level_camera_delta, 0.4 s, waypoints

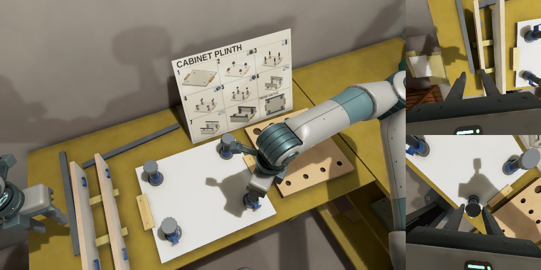R 149 694 256, 0 100 0, 50 0 87, 53. L -394 649 150, 0 100 0, 93 0 38, 44. Base. Camera 817, -1 84 54, 100 1 0

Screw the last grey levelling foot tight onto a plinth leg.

R500500500500461500500 L500500500 B500500500
